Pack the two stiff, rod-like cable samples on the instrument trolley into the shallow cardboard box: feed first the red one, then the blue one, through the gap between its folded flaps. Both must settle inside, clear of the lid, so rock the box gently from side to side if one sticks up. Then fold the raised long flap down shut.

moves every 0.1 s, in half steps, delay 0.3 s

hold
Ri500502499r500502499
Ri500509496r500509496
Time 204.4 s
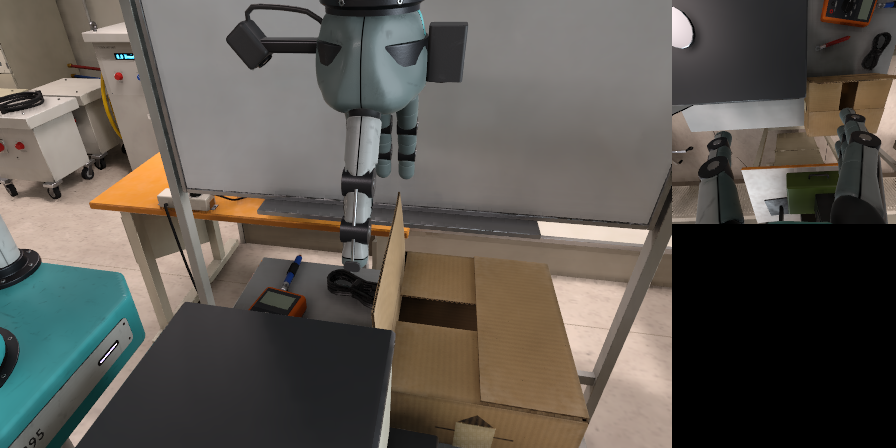C532 R507537326500600500521500598106t500436622i519562623m500562623r481562623

Ri500512494r500512494
Ri500520488r500520488
hold
Ri500512491r500512491
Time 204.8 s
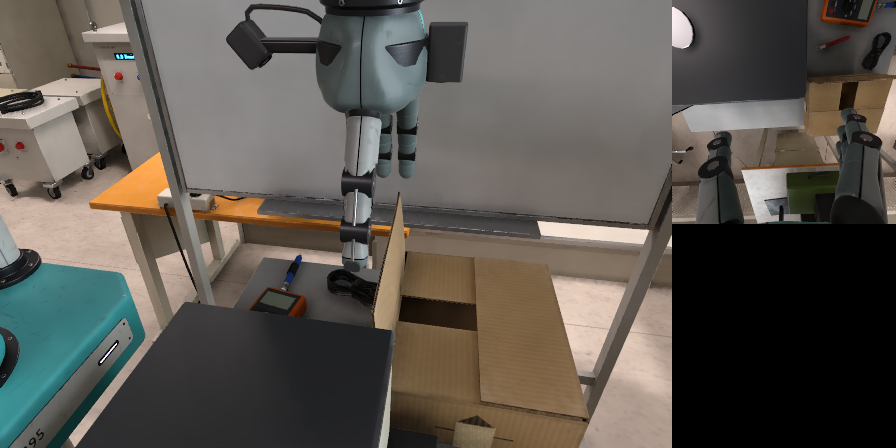C532 R507537326500600500521500598106t500436622i519567621m500562623r481567621

Ri500505496r500505496
Ri500503497r500503497
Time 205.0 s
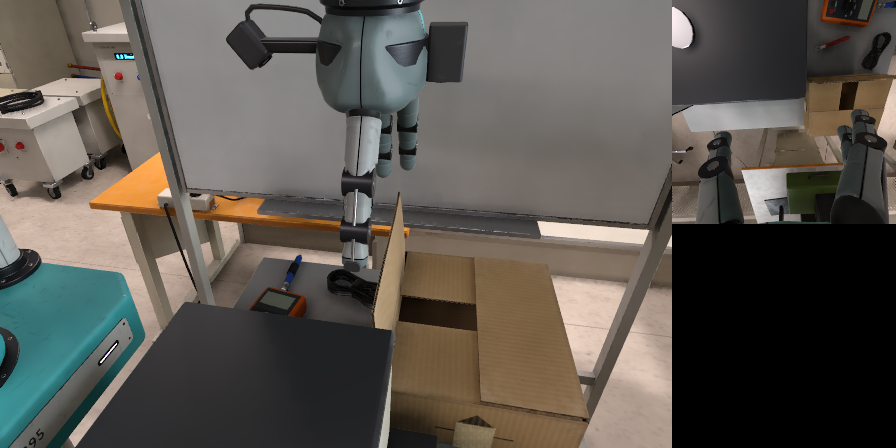C532 R507537326500600500521500598106t500436622i519578615m500562623r481578615

hold
R494506511500506500500t500504500m500496500
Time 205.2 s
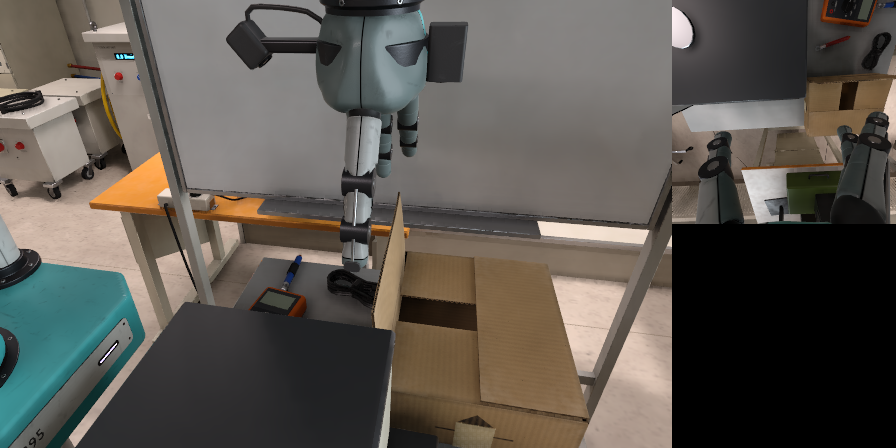C532 R507537326500600500521500598106t500436622i519584611m500562623r481584611

R485514527500516500500t500507500m500493500
R475522546500526500500t500510500m500490500
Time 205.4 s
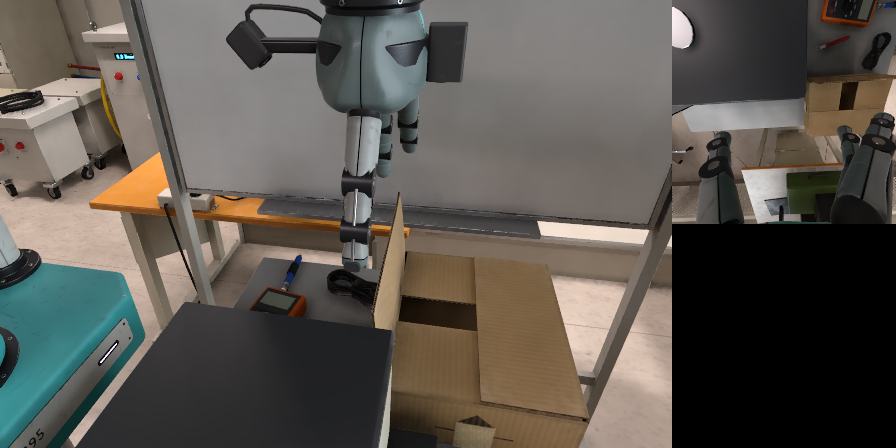C532 R507537326500600500521500598106t500436622i519585609m500562623r481585609

R467528557500532500500t500511500m500490500
R464532563500536500500t500510499m500490499
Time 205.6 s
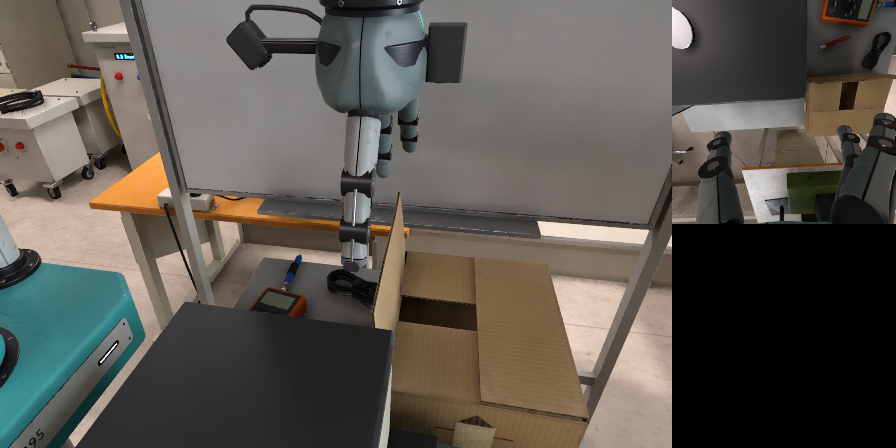C532 R507538327500600500524500597106t500438622i519586609m500560624r481586609

R463534564500538500500t500508499m500489499
R465536564500538500500t500506500m500489500
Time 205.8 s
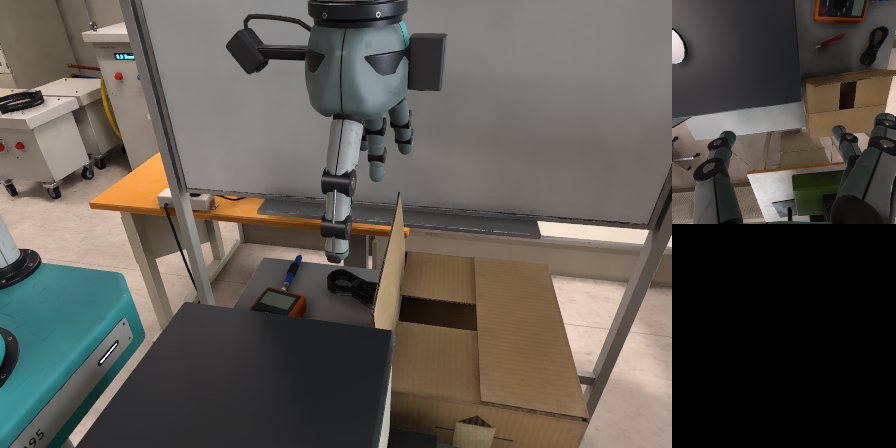C532 R504541333500600500534500594095t500444622i519586608m500554624r481586608

R465538564500538500500t500506500m500489500
R467540563501538499500t500506500m500489500
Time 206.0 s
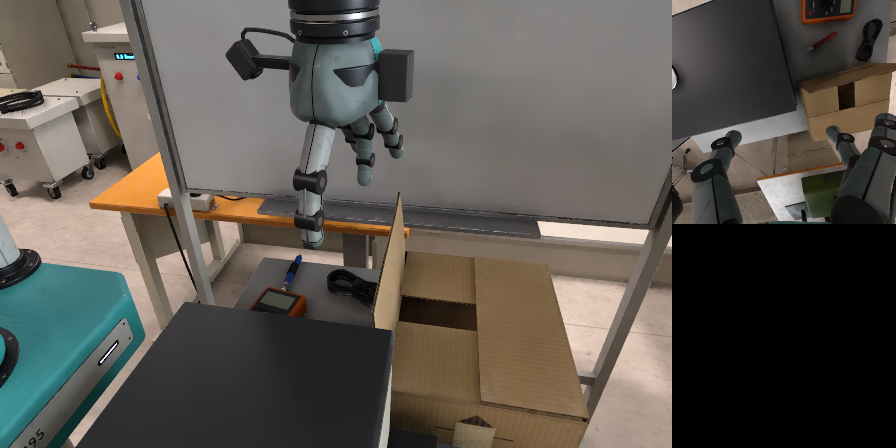C532 R500544339500600500546500589083t500450622i519586608m500547623r481586608

R465542561501538499500t500508500m500488500
R467544560500538500500t500509500m500488500
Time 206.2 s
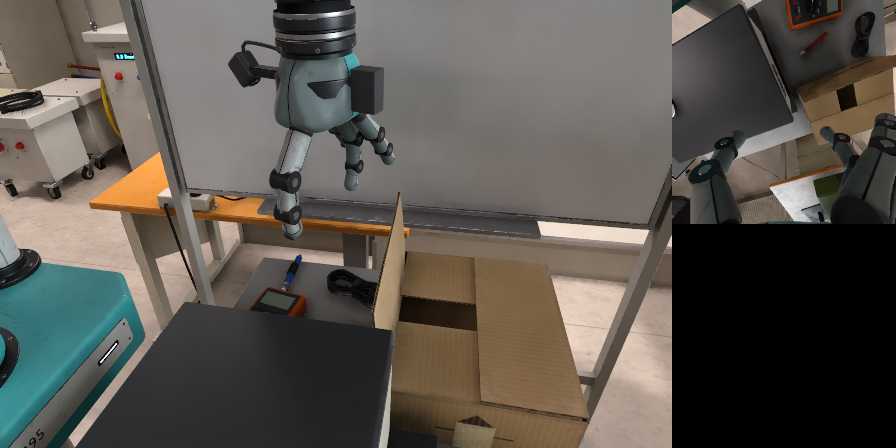C532 R496548346500600499558501581074t500453622i519586608m500541623r481586608

R467548560501538501500t500509500m500488500
R468554558503538500500t500508500m500495500
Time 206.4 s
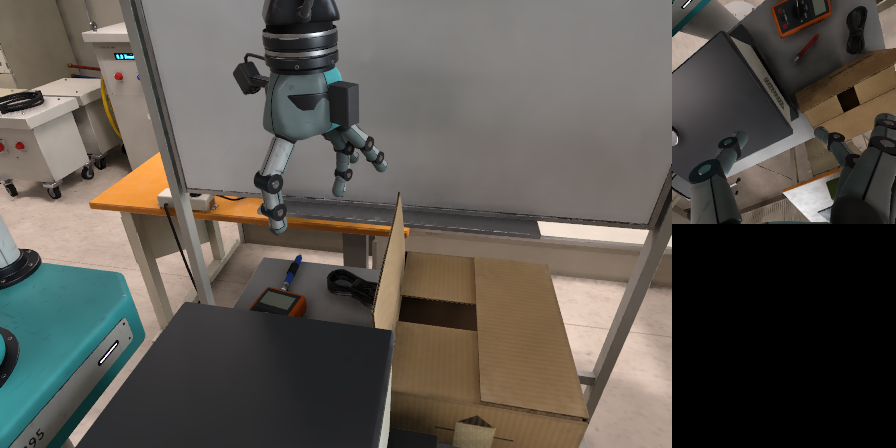C532 R492553353500600500569500572064t500456622i519586608m500535623r481586608

R471558556501538499500t500508500m500495500
R475566551500538500500t500507500
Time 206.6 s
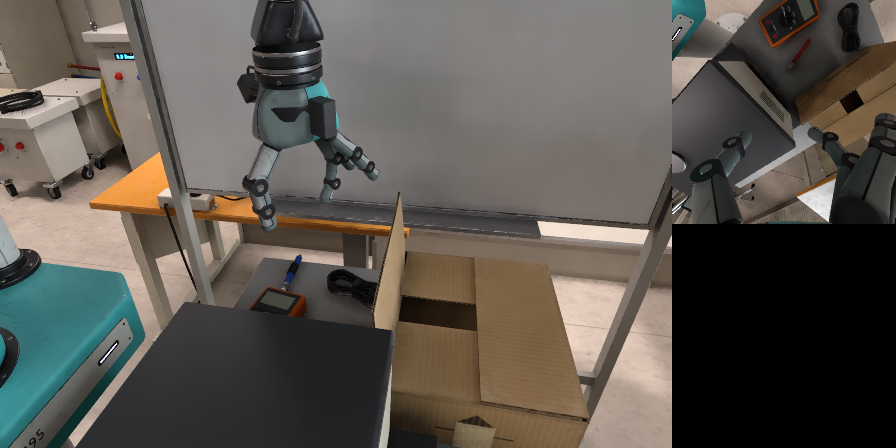C532 R489557359500600499578501562053t500460622i519586608m500528623r481586608

R478576548500538500500t500509500
R483588537500536500500t500510500
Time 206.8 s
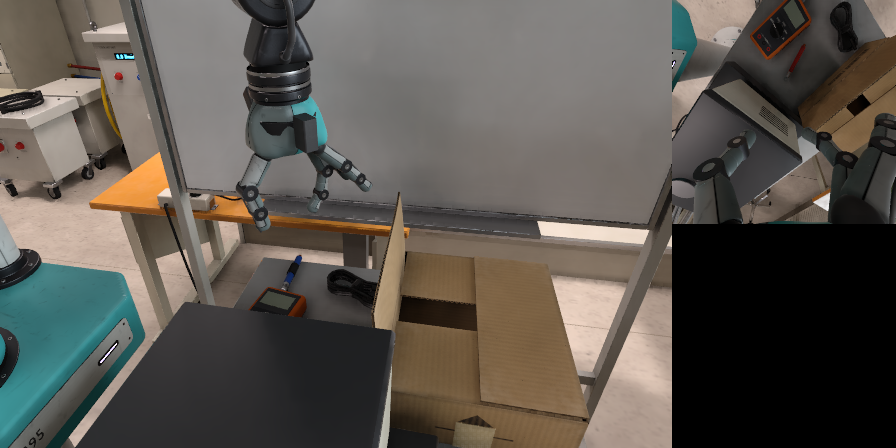C532 R486563365500600500586500551045t500464622i519586608m500524623r481586608

R492598526500532500500t500505499i500499501m500491498r500499501
R500606511500526500500t500514496i500496503m500479492r500496503
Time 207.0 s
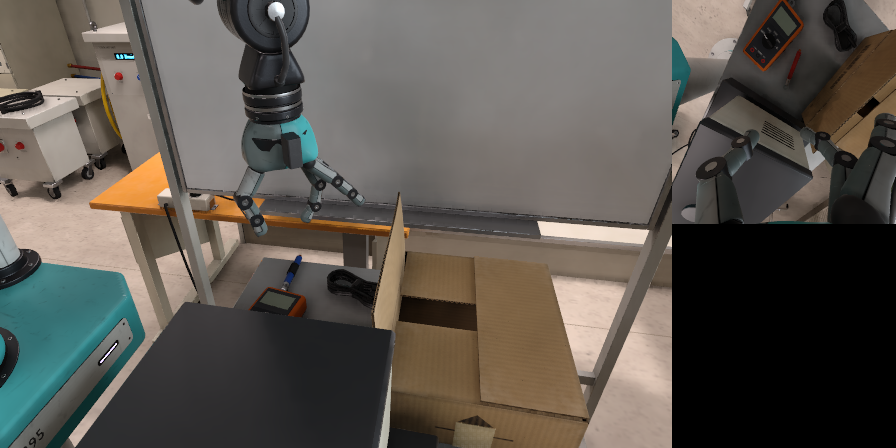C532 R483571371500600500592500538039t500468622i519586608m500522623r481586608

R506608503501520499500t500503499i500501500m500501500r500501500
R508608497501516499500i500501499r500501499
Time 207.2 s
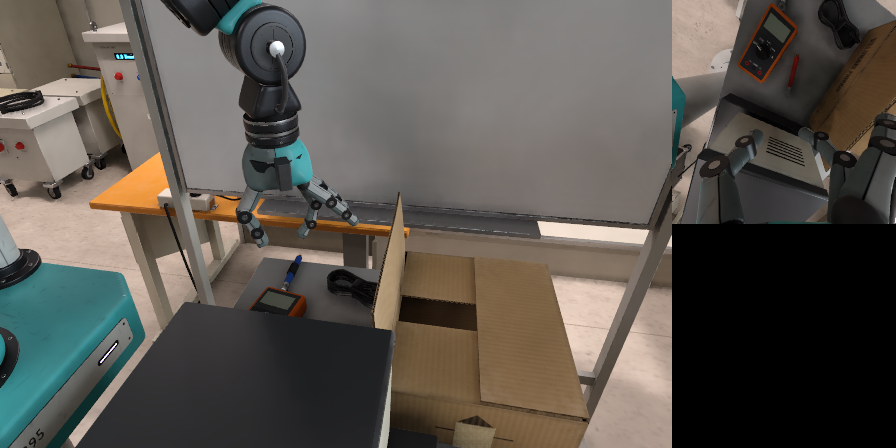C532 R482580374500600499597501526033t500473622i519586608m500521623r481586608

R511604497501514499500t500498501
R511600497500512500500
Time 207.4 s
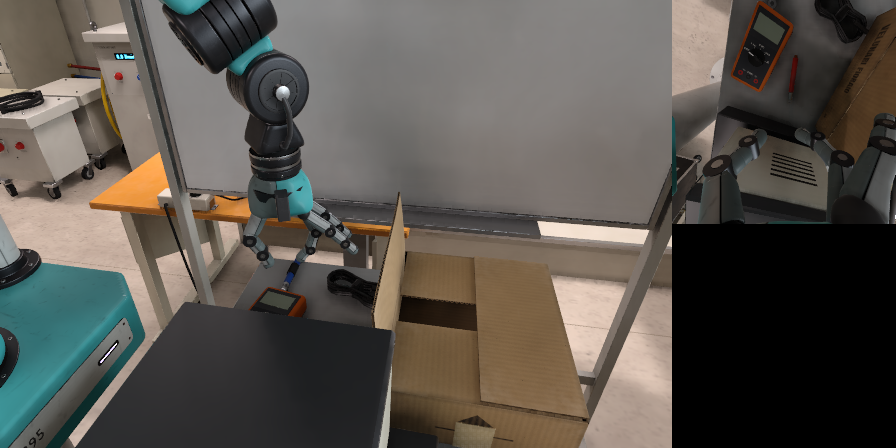C532 R482592375499600499599501517017t500478621i519584610m500510620r481584610

R511594497500508500500
R511588497501506499500
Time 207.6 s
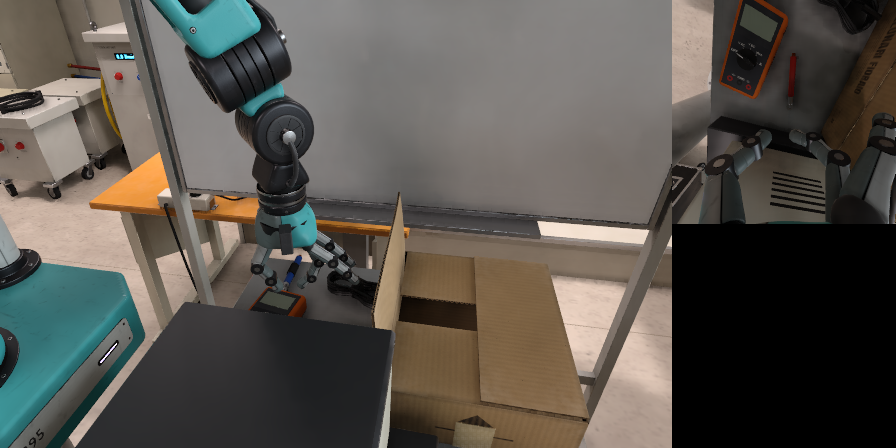C532 R483603375500600500599500512024t500478621i519586609m500517622r481586609

R511582497501504499500
R510570498
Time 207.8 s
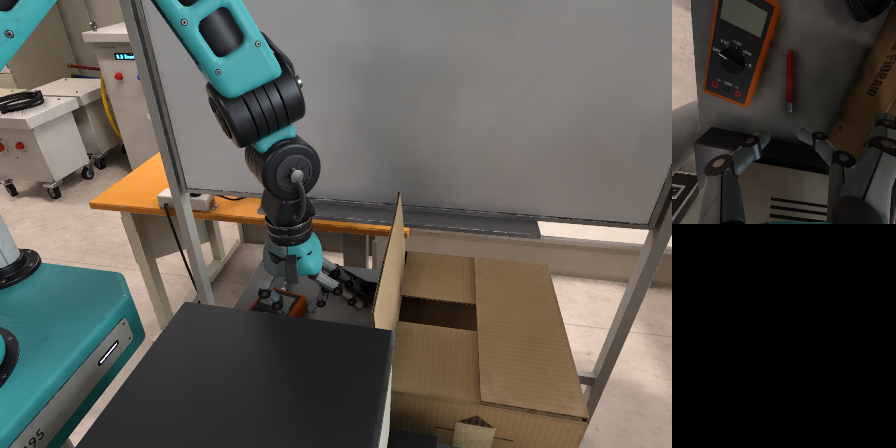C532 R484614375499600499600501507028t500478621i519586608m500520623r481586608

R510554498
R507534499
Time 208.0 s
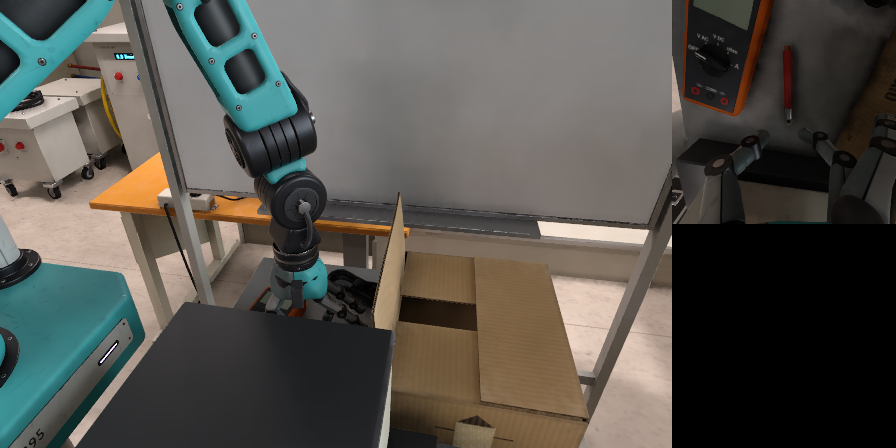C532 R485623374500600500600500505029t500477621i519586608m500521623r481586608

hold
hold
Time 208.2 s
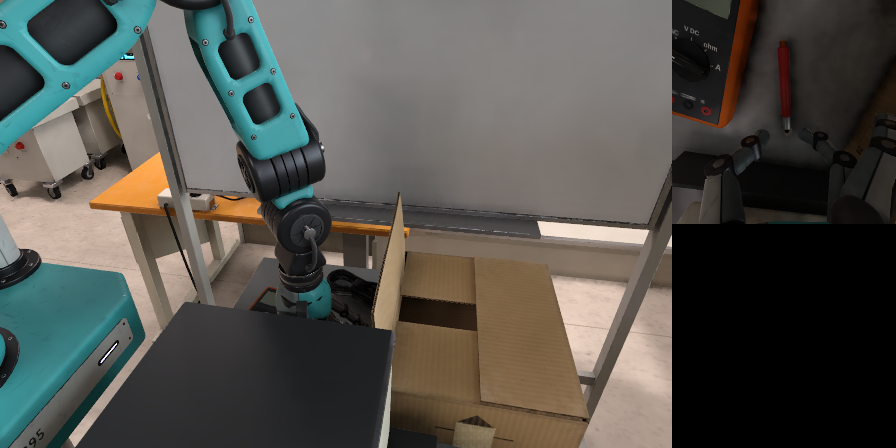C532 R486630374500600500600500505029t500477621i519586608m500521623r481586608

hold
R500500500
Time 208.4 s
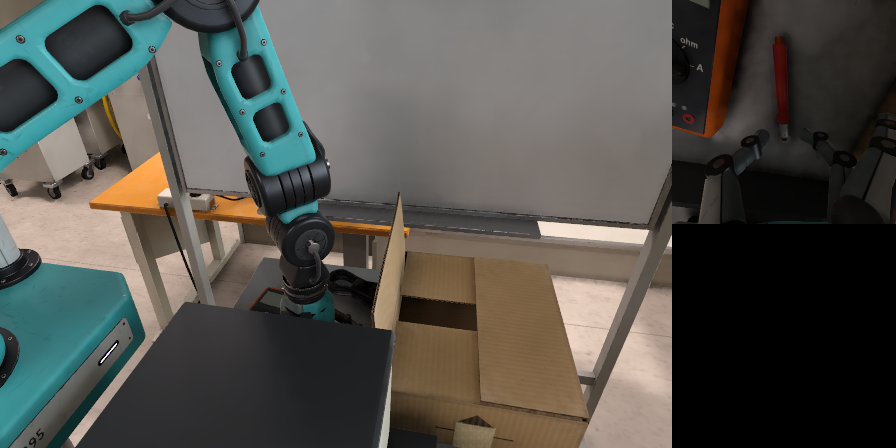C532 R487633374500600500600500505029t500477621i519586608m500521623r481586608

R500502497
R500506494500502500500
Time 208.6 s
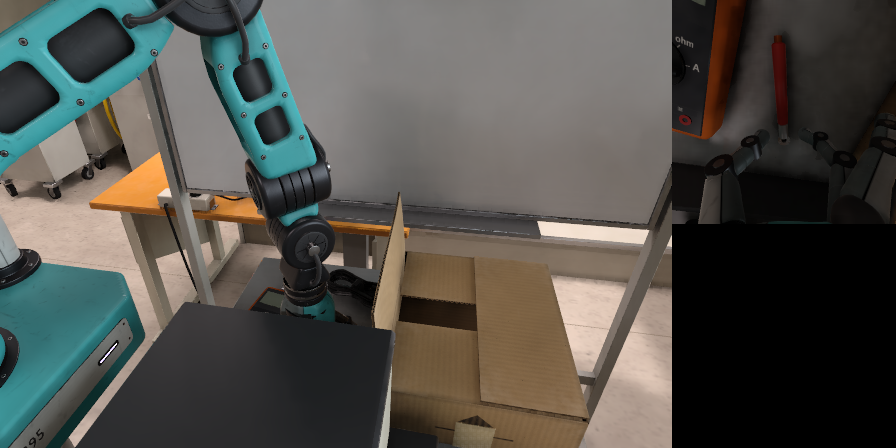C532 R487633374500600500600500505029t500477621i519586608m500521623r481586608

R500508492
R498508490
R498506490
